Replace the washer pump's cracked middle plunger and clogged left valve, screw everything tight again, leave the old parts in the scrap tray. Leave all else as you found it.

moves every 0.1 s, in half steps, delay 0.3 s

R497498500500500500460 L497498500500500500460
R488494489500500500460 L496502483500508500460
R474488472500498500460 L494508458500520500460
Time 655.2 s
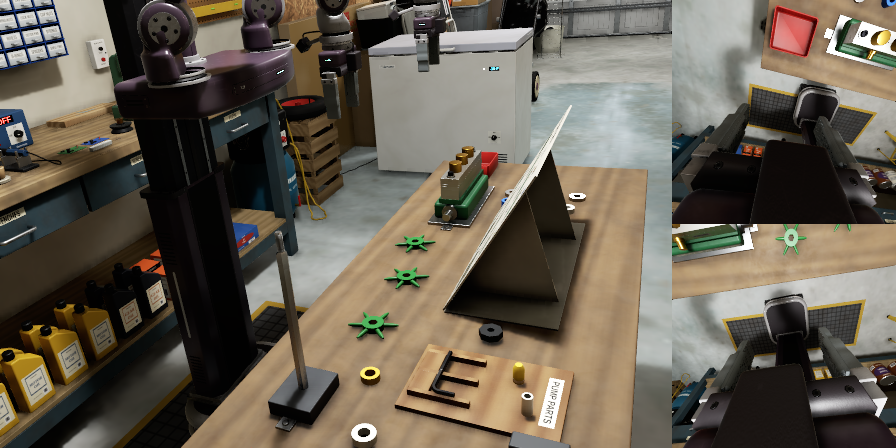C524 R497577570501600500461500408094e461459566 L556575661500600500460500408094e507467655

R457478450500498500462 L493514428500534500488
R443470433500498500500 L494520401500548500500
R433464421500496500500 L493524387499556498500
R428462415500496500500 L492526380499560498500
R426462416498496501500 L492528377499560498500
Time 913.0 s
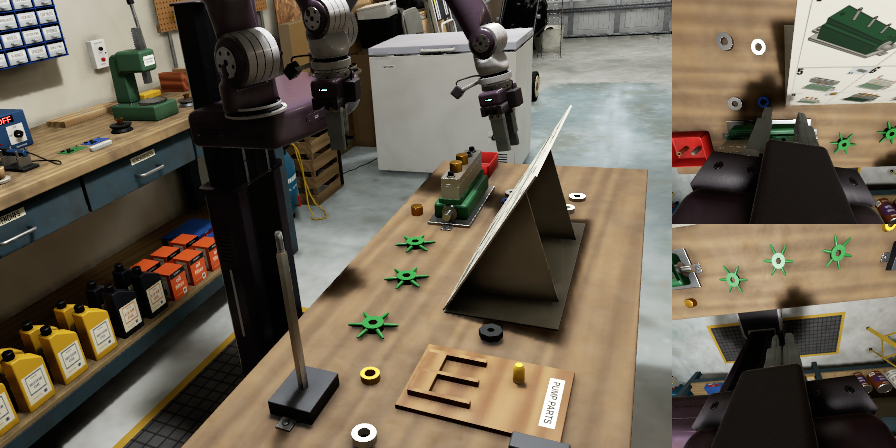C524 R493581514500600500463500407005e460469543 L584607565516598488439500421034e539496600

B500431500
B500428500
B500426500
B500426500
B500427500
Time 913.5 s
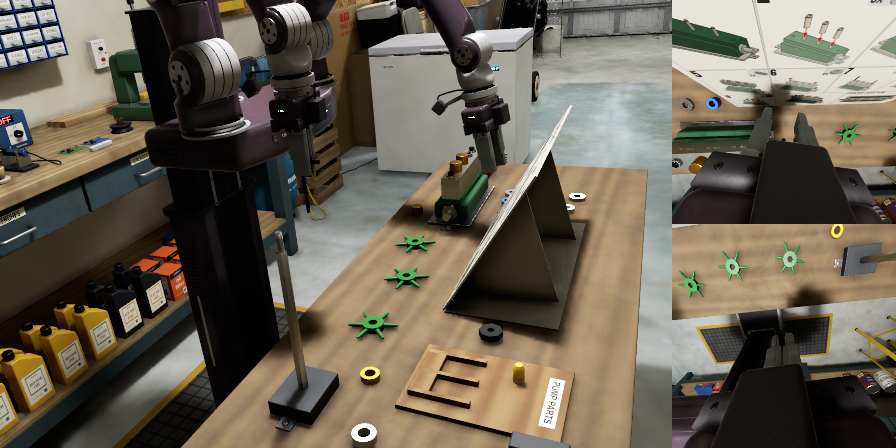C524 R478581483500600500463500407005e445469512 L569606534516598488439500421034e524496569

L498498501 B500427501
B500429501
B500431500
B500434500
L500498503 B500436500
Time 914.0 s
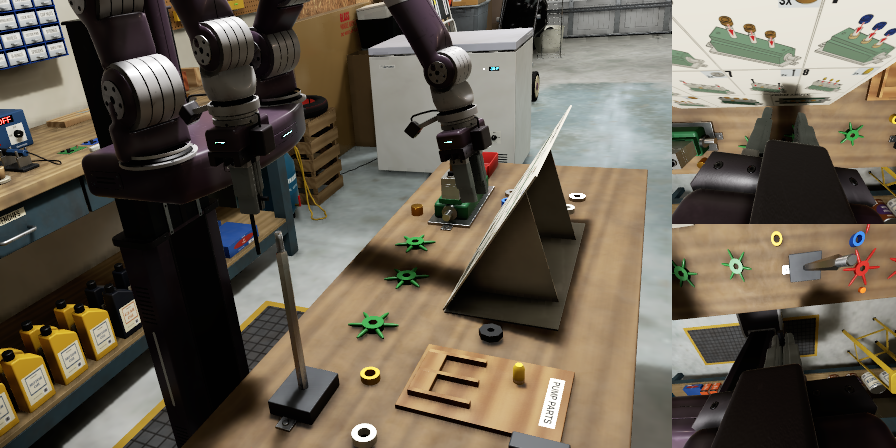C524 R461581447500600500464500407005e428469476 L551606498516598488439500421034e507496533

B500440500
B500446500
B500451500
B500456500
B500462500
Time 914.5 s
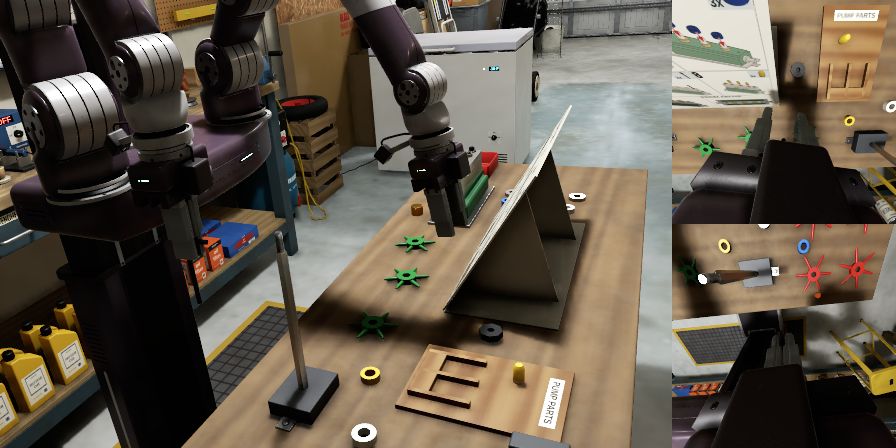C524 R445581415500600500464500407005e413469445 L536606467516598488439500421034e491496502

B500468500
B500474500
B500481500
B500489500
B500495500
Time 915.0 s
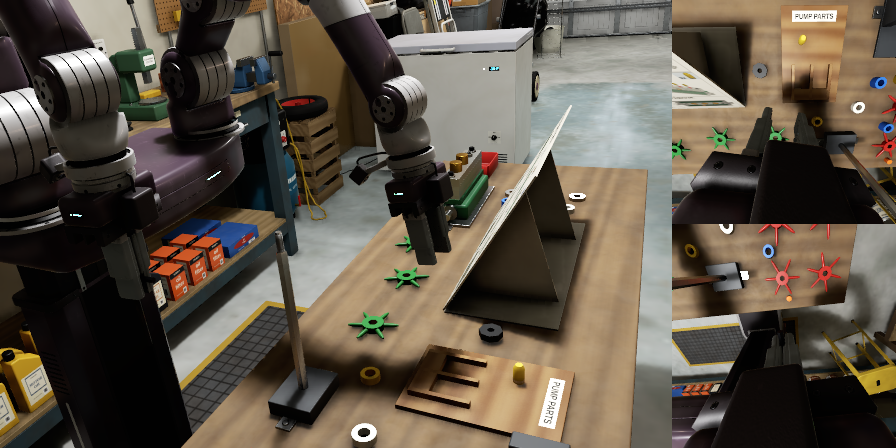C524 R436581395500600500464500407005e403469425 L526606446516598488439500421034e482496482

hold
hold
hold
hold
L517502486
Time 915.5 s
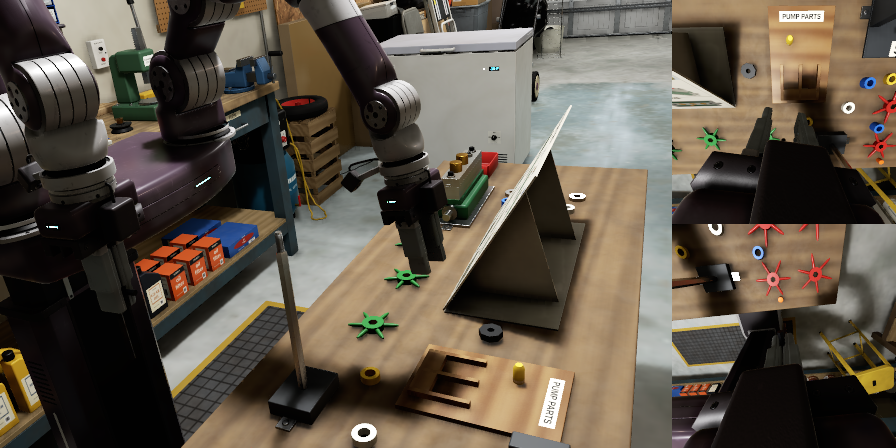C524 R434581391500600500464500407005e401469420 L524606442516598488439500421034e479496477

L540506473
L562512459
L579516448
L588526443
L584538444499498498500
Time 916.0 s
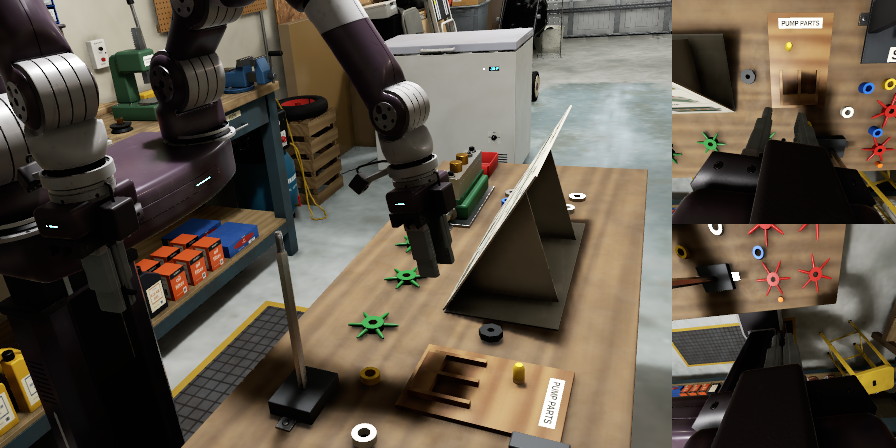C524 R433581390500600500464500407005e401469420 L528607439516598488439500421034e482499475

L560562459499498498500
L534580478
L515574493
L504554499
L498534501
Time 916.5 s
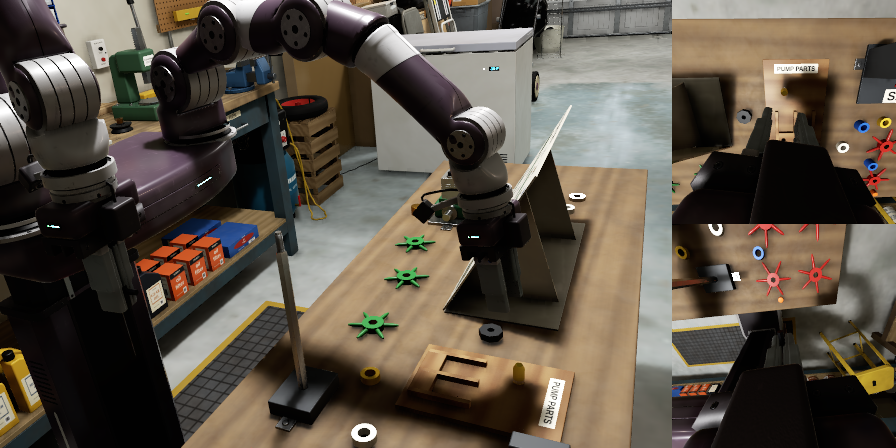C524 R434581390500600500464500407005e400469420 L548617425515598489439500420034e492523468

L497520503
hold
hold
hold
hold
